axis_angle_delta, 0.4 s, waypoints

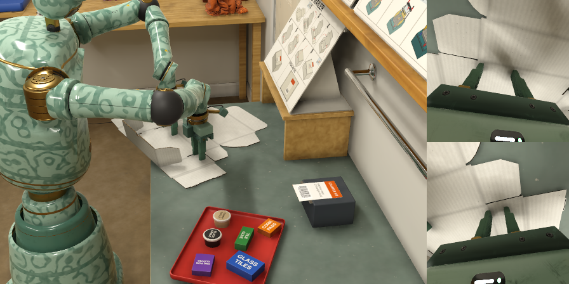R 497 -88 15, 0 2 -100, 39 -92 -2, 27. L 419 105 15, 0 0 -100, 39 -92 0, 61. Base. Camera 337 -1616 933, 12 86 -50, 99 -15 -3

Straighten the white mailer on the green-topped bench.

right position: -0.1 -0.6 -0.2; rotation: -0.04 -0.04 -1.00 2.1; gripper: 2.7
left position: 0.7 -0.3 -0.1; rotation: -0.07 -0.23 -0.97 2.1
base: 0.0 0.0 0.0
